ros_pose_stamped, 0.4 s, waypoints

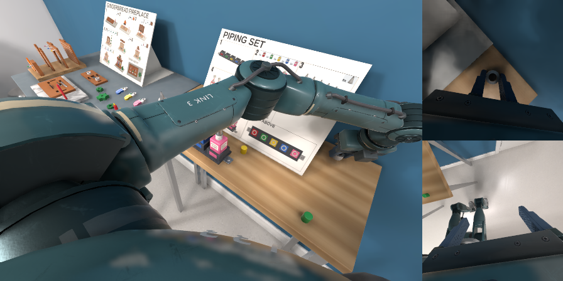R 287 -326 242, 0 0 -100, 0 -100 0, 110. L 607 2 18, 33 23 -91, 57 -82 0, 28. Base. Camera 90 54 434, 52 47 -72, 67 -75 0
right_pose: {position: {x: 0.2873, y: -0.3261, z: 0.2420}, orientation: {x: 1.000, y: 0.000, z: 0.002, w: 0.000}}
right_gripper: {position: 0.1100}
left_pose: {position: {x: 0.6070, y: 0.0023, z: 0.0178}, orientation: {x: -0.933, y: -0.294, z: -0.198, w: 0.062}}
left_gripper: {position: 0.0280}
base: {forward: 0.0000, left: 0.0000, turn_left: 0.000}

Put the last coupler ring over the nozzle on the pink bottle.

right_pose: {position: {x: 0.2874, y: -0.3263, z: 0.2419}, orientation: {x: 1.000, y: 0.000, z: 0.002, w: 0.000}}
left_pose: {position: {x: 0.5606, y: -0.0160, z: 0.0600}, orientation: {x: -0.926, y: -0.317, z: -0.193, w: 0.064}}
left_gripper: {position: 0.0220}
base: {forward: 0.0000, left: 0.0001, turn_left: 0.000}
